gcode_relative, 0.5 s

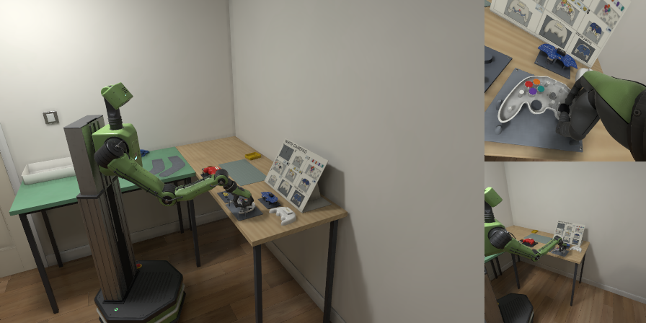R 680 -70 27, 1 1 -100, 98 21 1, 9, tips 18 29 106, 18 63 108, 6 43 69, -10 41 60. Base. Camera 779 -1533 892, -6 92 -38, 100 5 -4

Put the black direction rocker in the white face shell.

G91 G1 X0.0 Y0.0 Z0.0 A0.0 B0.0 C0.0 S15.3
M100 (thumb) -0.9 -7.2 2.4
M100 (index) -0.4 8.2 1.4
